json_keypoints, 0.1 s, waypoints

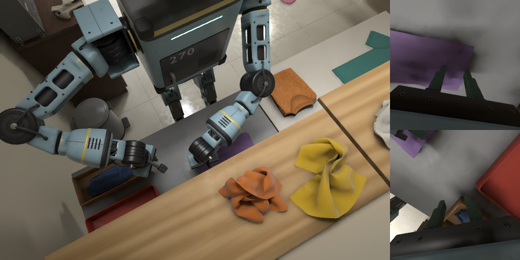R 311 -323 123, 0 8 -100, 76 -65 -5, 42. L 382 -136 36, 0 0 -100, -18 -98 0, 40. Base. Camera 610 -235 1045, -35 13 -93, 47 88 -6
{"right": {"points": [311.3, -332.5, 242.1, 287.4, -302.4, 124.2, 334.9, -342.9, 120.8]}, "left": {"points": [382.3, -136.6, 156.0, 376.9, -165.5, 35.8, 387.9, -106.5, 36.1]}, "base": [0.0, 0.0, 0.000]}

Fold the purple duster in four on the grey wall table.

{"right": {"points": [311.0, -332.2, 241.7, 287.2, -303.0, 123.5, 335.2, -343.0, 120.5]}, "left": {"points": [381.5, -138.1, 143.2, 376.7, -166.7, 22.9, 388.2, -107.8, 23.4]}, "base": [-0.4, -0.1, 0.000]}
